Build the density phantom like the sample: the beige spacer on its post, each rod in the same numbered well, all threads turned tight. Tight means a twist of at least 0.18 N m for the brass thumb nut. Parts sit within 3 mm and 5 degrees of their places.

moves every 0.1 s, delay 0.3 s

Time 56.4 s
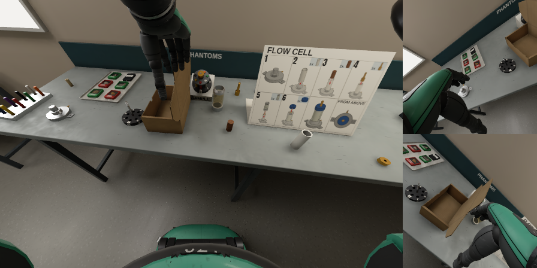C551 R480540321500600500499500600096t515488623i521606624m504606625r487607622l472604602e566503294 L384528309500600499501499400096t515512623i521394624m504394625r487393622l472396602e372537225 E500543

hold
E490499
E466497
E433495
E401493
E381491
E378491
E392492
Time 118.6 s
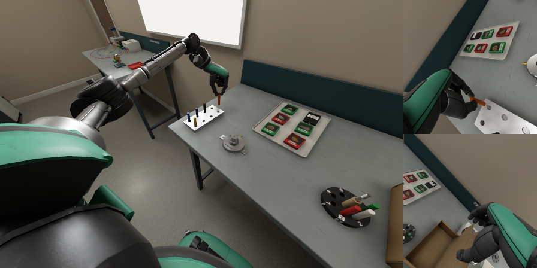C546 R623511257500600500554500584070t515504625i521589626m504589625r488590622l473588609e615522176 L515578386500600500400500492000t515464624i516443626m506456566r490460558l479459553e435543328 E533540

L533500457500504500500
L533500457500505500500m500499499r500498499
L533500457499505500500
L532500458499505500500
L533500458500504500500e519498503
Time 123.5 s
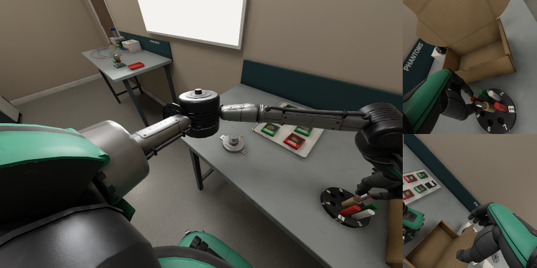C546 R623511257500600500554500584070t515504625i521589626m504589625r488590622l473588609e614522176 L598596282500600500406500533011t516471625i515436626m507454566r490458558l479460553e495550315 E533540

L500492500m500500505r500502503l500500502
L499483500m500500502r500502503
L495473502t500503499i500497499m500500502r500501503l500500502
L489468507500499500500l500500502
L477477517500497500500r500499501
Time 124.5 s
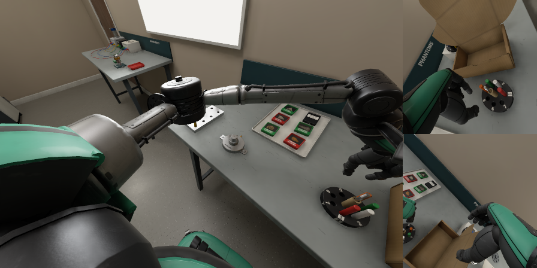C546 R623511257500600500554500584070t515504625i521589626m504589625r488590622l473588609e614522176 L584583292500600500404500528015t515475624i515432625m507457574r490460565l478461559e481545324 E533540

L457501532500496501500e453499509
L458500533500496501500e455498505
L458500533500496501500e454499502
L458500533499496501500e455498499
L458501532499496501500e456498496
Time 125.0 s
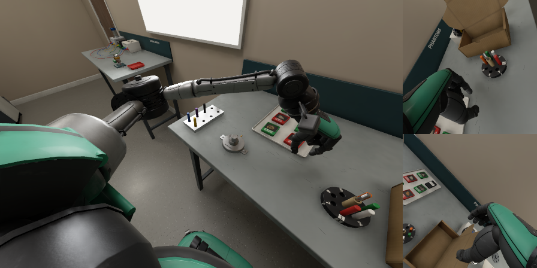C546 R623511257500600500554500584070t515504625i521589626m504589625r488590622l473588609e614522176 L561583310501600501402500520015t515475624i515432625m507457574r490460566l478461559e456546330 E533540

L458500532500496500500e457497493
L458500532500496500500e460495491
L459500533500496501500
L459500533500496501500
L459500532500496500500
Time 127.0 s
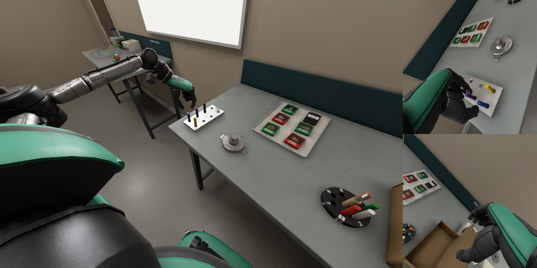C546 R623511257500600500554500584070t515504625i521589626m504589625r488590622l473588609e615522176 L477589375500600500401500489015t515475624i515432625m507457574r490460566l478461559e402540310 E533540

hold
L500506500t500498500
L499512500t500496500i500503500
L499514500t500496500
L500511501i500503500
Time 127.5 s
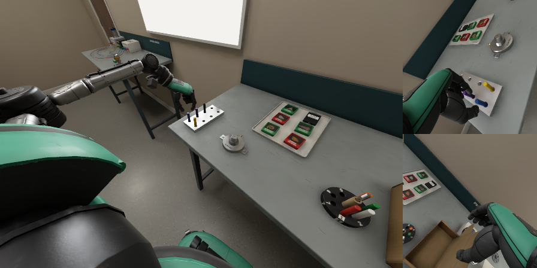C546 R623511257500600500554500584070t515504625i521589626m504589625r488590622l473588609e614522176 L477592375500600500401500488014t515474624i515432625m507457574r490460566l478461559e401540310 E533540

L501507500t500498500
Lt501494499i501506499m500500498r500499498l501500499
Lt500501500i500499500m499500500r500499500l501500500
Lt500497499i500503499r500500499
Lt499501501i499499501r500500501l500500501
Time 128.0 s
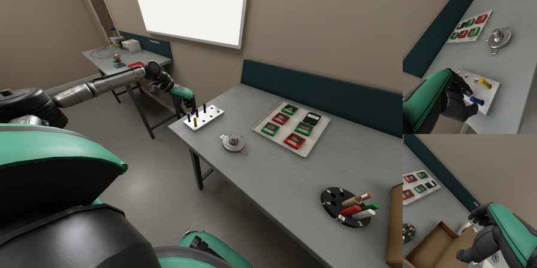C546 R623511257500600500554500584070t515504625i521589626m504589625r488590622l473588609e614522176 L477596375500600500401500488005t515468624i516438625m507457573r490459565l479461559e402541310 E533540

Lt500498501i500502501m500500501
Lt500498501i500502501
Lt500495500i500505500
Lt500494500i501506500
Lt500495500i501506500
Lt500497499i500504499
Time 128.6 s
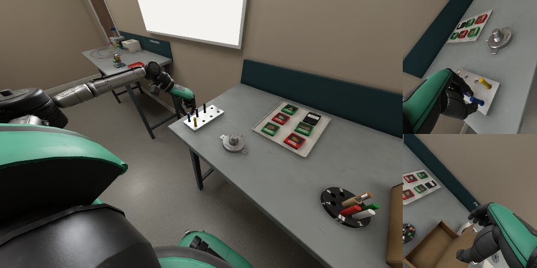C546 R623511257500600500554500584070t515504625i521589626m504589625r488590622l473588609e614522176 L477596375500600500401500488002t515466625i516439626m506457574r490459566l479461560e402541310 E533540

Lt501492497i501508497m500500498r500500498l500500498
Lt501487495i502512495m500500497r500500497
L499498500t501486495i502512495m500500497l501500497
L499491500t501486495i502513495m500500497r500500497
L500481500m500500497r500500497l501499497
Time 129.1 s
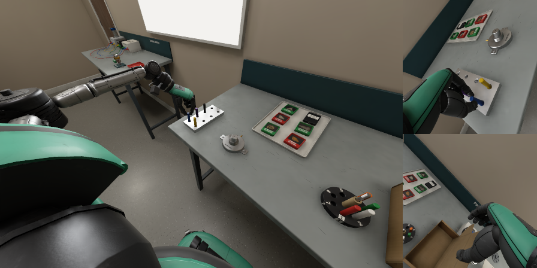C546 R623511257500600500554500584070t515504625i521589626m504589625r488590622l473588609e614522176 L477596375500600500401500488000t515464625i516442626m506456573r490459564l479461558e402541310 E533540

L500469499m500500497r500500497e500492501
L502462498499501501500m500500497r500500497l500500498e501490502
L511462490t502486496m500500497r500500497l500500498e503494503
L523469481500502500500
L533482474500502500500m500500497r499499498l500499498
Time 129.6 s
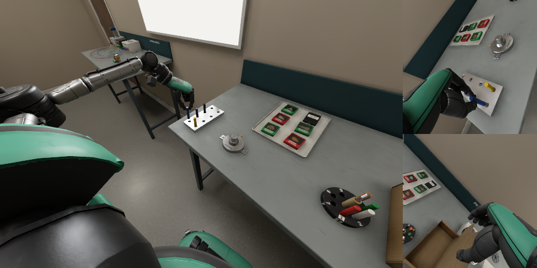C546 R623511257500600500554500584070t515504625i521589626m504589625r488590622l473588609e614522176 L477584375500600500401500489000t515463624i516442625m506456568r491460560l479460554e402538310 E533540

L539494470500502500500
L542499468500502500500m500500497l500499499
L542500468m500499498r500499499l500499499
L542500468500502500500
L541500468
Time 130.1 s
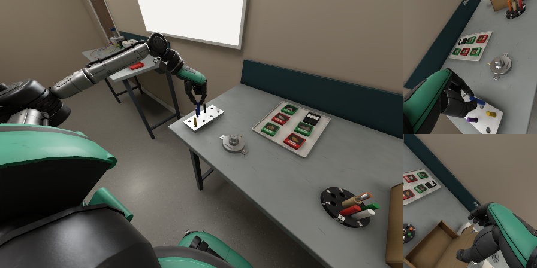C546 R623511257500600500554500584070t515504625i521589626m504589625r488590622l473588609e614522176 L497575359500600500400500493000t515463625i516442625m506456564r490459557l478459552e405538313 E533540

L541500468500502500500r500499499e520502514
L542500468
L542499468500502499500
L541500467
L541500468500502500500
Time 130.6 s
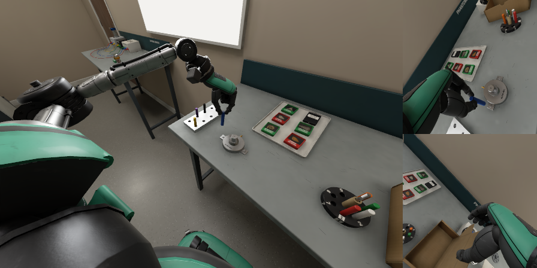C546 R623511257500600500554500584070t515504625i521589626m504589625r488590622l473588609e614522176 L518575344499600500400499495000t515463625i516442625m506455563r490458556l478458551e416540320 E533540

L542499468
L542499468500502500500e539500512
L541500468e540499509
L541500468500501499500e541499507
L541500467500502499500
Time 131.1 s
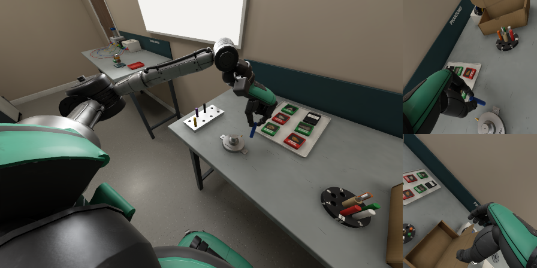C546 R623511257500600500554500584070t515504625i521589626m504589625r488590622l473588609e614522176 L544575324499600500400499500000t515463625i516442625m506455563r490457556l478458551e435542328 E533540

L542500468
L542499468500502500500
L541500468
L541499468500502499500
L541499467500502499500
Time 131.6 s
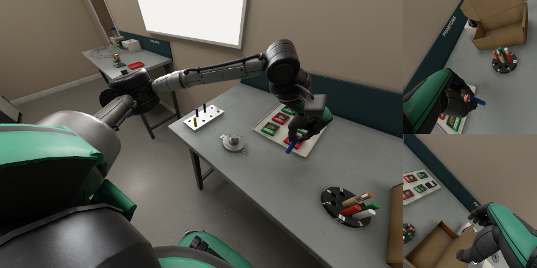C546 R623511257500600500554500584070t515504625i521589626m504589625r488590622l473588609e614522176 L564575308499600499400499502000t515463625i516442625m506455563r490457556l478458551e460542330 E533540

L541500468e544494485
L540503469500502499500
L536508472
L523520482500501499500
L510530494500501499500
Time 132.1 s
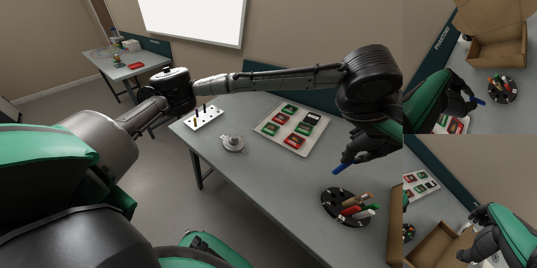C546 R623511257500600500554500584070t515504625i521589626m504589625r488590622l473588609e614522176 L587576291499600499400499506000t515463625i516442625m506455563r490457556l478458551e485541322 E533540

L502531500
L500524501
L500513501
L500504500t503486495i502513496
hold
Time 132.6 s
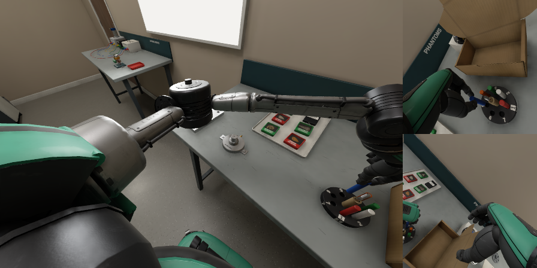C546 R623511257500600500554500584070t515504625i521589626m504589625r488590622l473588609e614522176 L594590286500600499400500508000t515463625i516442625m506455563r490457556l478458551e491547318 E533540

hold
L498505501500500498500
L498511501500500496500e493504504
L499513500500500497500e493504503
L499511500t501490497i502511497e498505500
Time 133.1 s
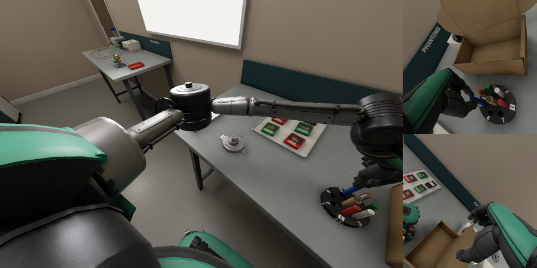C546 R623511257500600500554500584070t515504625i521589626m504589625r488590622l473588609e614522176 L593592286502600500400502507000t516463624i516441626m506455563r490457556l478458551e490548319 E533540

L500507500t500497499i500504499
Lt500501500i500499500
Lt500501500
L499500500t500501500i500498500
Lt500502500i499498500
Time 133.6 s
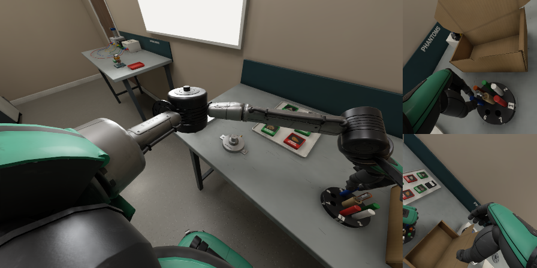C546 R623511257500600500554500584070t515504625i521589626m504589625r488590622l473588609e614522176 L593596286504600500400504508002t516464625i515440626m506455563r490457556l478458551e489550319 E533540

Lt500506499i499495499m500500502r500501501l500501501
Lt500507500m500499504r500503503
Lm500500505r500502506l501502505
Li500499500m500502507l501501504
L500495500r500500503
L500487500m500501504r500500502l500500502
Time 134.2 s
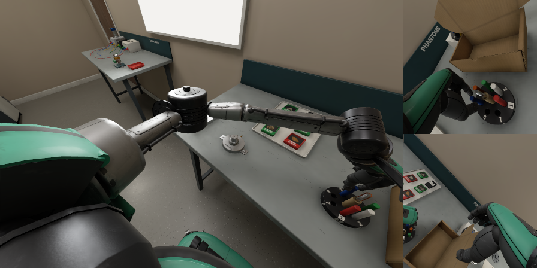C546 R623511257500600500554500584070t515504625i521589626m504589625r488590622l473588609e614522176 L593596286504600500400504508011t516471624i515435625m506455566r490460558l478460552e488550319 E533540

L497477501t499503500i500498500m500500502r500500502
L492468505500499500500m500500502r500500502l500500502
L482471513500498500500r500500502l500500502
L468485522500497500500r500500502
L458496531500495501500r500500502l500500502e457497518
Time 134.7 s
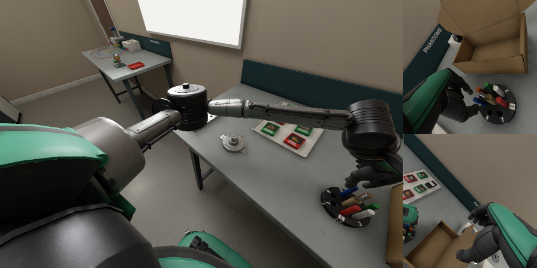C546 R623511257500600500554500584070t515504625i521589626m504589625r488590622l473588609e614522176 L592587288504600500400504507014t515474625i515432625m506457573r490460564l478461557e487547321 E533540

L455499533500495501500e453497516
L456500533500495501500l501500501e452499512
L456500532500495501500e451500508
L456500532500495501500e450498505
L456500533499495501500
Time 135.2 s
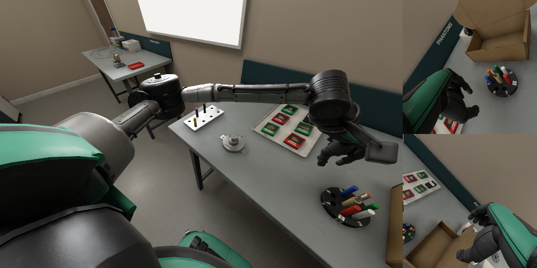C546 R623511257500600500554500584070t515504625i521589626m504589625r488590622l473588609e614522176 L573583301504600500400504500015t515475625i515432625m506457574r490460566l478461560e465545329 E533540

L456501533499495501500
L456500533500495501500
L456500533500495501500
L456500532500495501500
L456500532500495501500e457492485
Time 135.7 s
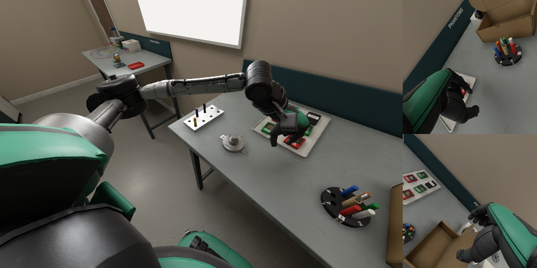C546 R623511257500600500554500584070t515504625i521589626m504589625r488590622l473588609e614522176 L547583320503600500401503489015t515475625i515432625m506457574r490460566l479461560e438544328 E533540

L457500532500495501500e461490484
L457500532500495501500
L456500532499495501500
L456499533499495501500
L456500533500495501500
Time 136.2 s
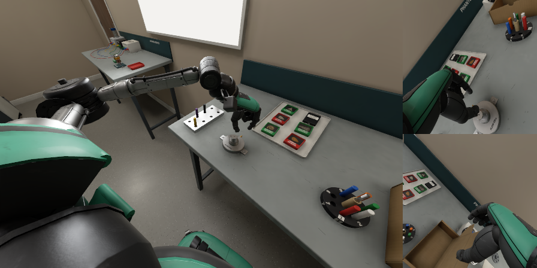C546 R623511257500600500554500584070t515504625i521589626m504589625r488590622l473588609e615522176 L525583336502600501402502480015t515475625i515432625m506457574r490460566l479461560e415541320 E533540

L457500532500495501500
L457499532500495501500
L458501532500495501500
L459506531500495501500
L467512525500495500500
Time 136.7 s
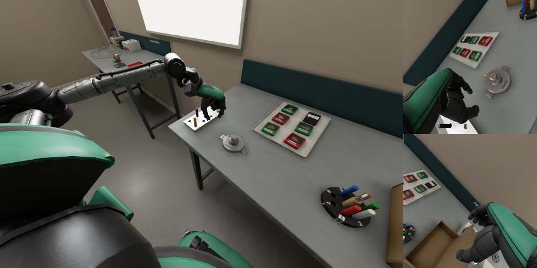C546 R623511257500600500554500584070t515504625i521589626m504589625r488590622l473588609e614522176 L498583356501600500405501470015t515475625i515432625m506457574r490460566l479461560e401538310 E533540

L483517513500496500500
L495518504
hold
L501502500500499500500
hold
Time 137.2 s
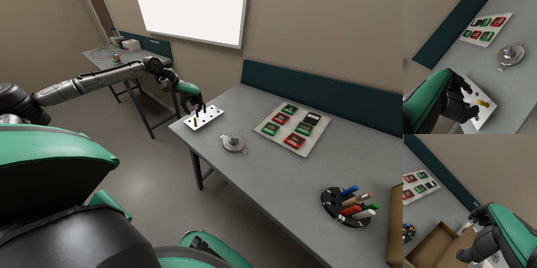C546 R623511257500600500554500584070t515504625i521589626m504589625r488590622l473588609e615522176 L484589366500600500407500463015t515475625i515432625m506457574r490460566l479461560e398537305 E533540

L500500499
L500502499t500498500i500502500
L500508500t501494499i501505499r500500499l500500499
L501512500t500498500i500502500r499500500l500501500
L501512500t500498500i500502500r499500500
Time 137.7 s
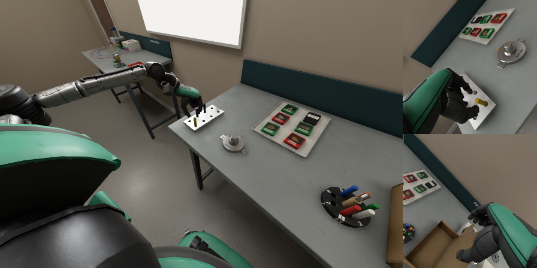C546 R623511257500600500554500584070t515504625i521589626m504589625r488590622l473588609e614522176 L484591366500600500407500462015t515475625i515432625m506457574r490460566l479461560e397537305 E533540

L500510500t500494499i500506499m500500499r500500499l500500499
Lt500499500i500501500m500499501r501500500l500499500
Lt500496499i500504499m500499500r500499499l500500499
Lt500502501i500498501m500500501r500500501l500500501
Lt500497501i500503501
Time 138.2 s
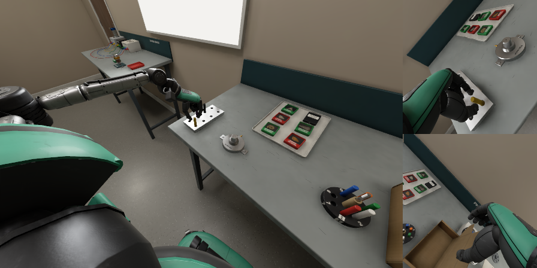C546 R623511257500600500554500584070t515504625i521589626m504589625r488590622l473588609e614522176 L484596366500600500407500462006t515468624i516438625m507457573r490460566l479461559e398538306 E533540

hold
L500500500t500494500i500506500
Lt500494500i501507500
Lt500497499i501503499
Lt500493497i501508497m500500499r500499499l501500499
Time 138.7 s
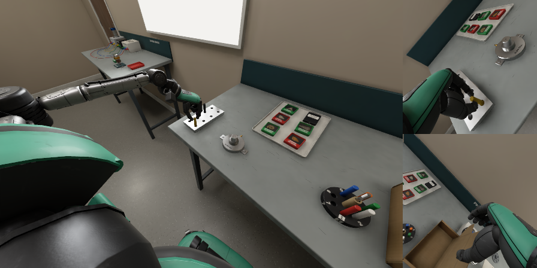C546 R623511257500600500554500584070t515504625i521589626m504589625r488590622l473588609e614522176 L484596366500600500407500462002t515466625i516440626m507457574r490460566l478461560e398538306 E533540

Lt501488495i502512495m500500497r500500497l501500497
Lt501486495i502513495
L500495500m500500497r500500497l501500497
L500486499t502486496m500500497r500500497l501500497
L500475499m500500497r500500497
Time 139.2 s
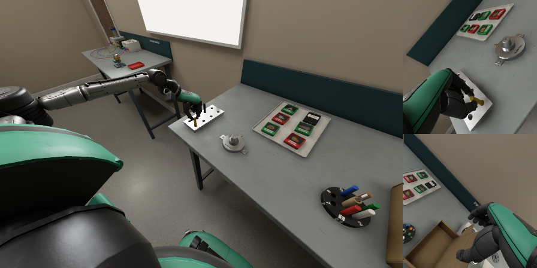C546 R623511257500600500554500584070t515504625i521589626m504589625r488590622l473588609e614522176 L484596366500600500407500462000t515464624i516443626m507457572r490460564l479461558e398538306 E533540

L500463499m500500497r500500497l500500498
L506459494
L518465483500499500500m500500497r500499497l500500498
L530477473
L537489467500499501500m500500497l500499498
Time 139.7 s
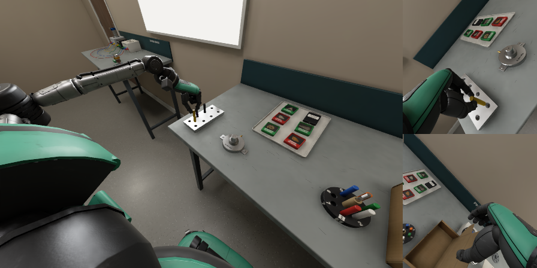C546 R623511257500600500554500584070t515504625i521589626m504589625r488590622l473588609e614522176 L486581365500600500407500462000t515464624i516442626m507456568r490460560l479461554e398536306 E533540

L540497465500498501500e513502514
L541500464m500499498r499499499l500499499e519501517
L541500464
L541501464500499499500
L542501464500498499500m500500499r500499499l500499499
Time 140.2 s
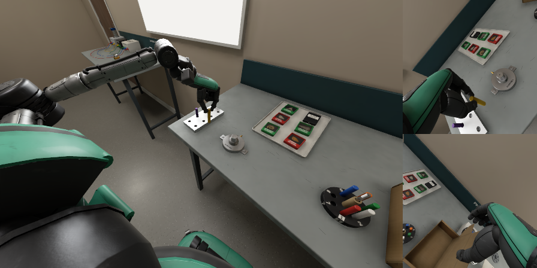C546 R623511257500600500554500584070t515504625i521589626m504589625r488590622l473588609e614522176 L505575348499600500408499460000t515464624i516442626m507456564r490459557l479460552e404537312 E533540

L542500463
L541499463500499500500e541503521
L541500464500499500500e546501519
L542500464500499500500
L541500464500498500500
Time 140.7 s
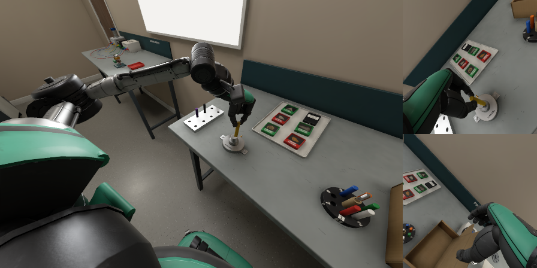C546 R623511257500600500554500584070t515504625i521589626m504589625r488590622l473588609e614522176 L528576328500600500409500458000t515464624i516442626m507455563r490458556l478458551e423540324 E533540

L541499464
L541499464500499499500
L541500463500499499500e556497500
L541500463
L541499464500499500500
